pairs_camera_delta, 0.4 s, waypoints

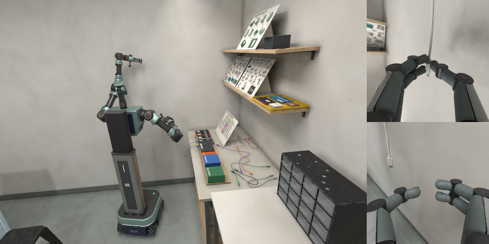R -303 -21 2258, -63 0 78, 70 -43 57, 23, tips 0 -21 129, 12 20 131, -12 20 131. L -462 -651 2048, 74 0 67, -66 -21 72, 3, tips 0 11 145, 12 -7 147, -12 -10 146. Base. Camera 1800, -8 -93 -35

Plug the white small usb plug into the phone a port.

R: position x=-23 y=+10 z=-17 rotation rx=-1.2 ry=-1.9 rz=+5.5 grip=+1 thumb thumb_x=+0 thumb_y=+1 thumb_z=+0 index index_x=+0 index_y=+0 index_z=+0 middle middle_x=+0 middle_y=-1 middle_z=+0 | L: position x=+7 y=+0 z=-1 rotation rx=+0.4 ry=+1.0 rz=+0.5 grip=-3 thumb thumb_x=+0 thumb_y=-12 thumb_z=-5 index index_x=+0 index_y=+10 index_z=-4 middle middle_x=+0 middle_y=+10 middle_z=-4 | base forward=+0 left=+0 turn_left=+0.0
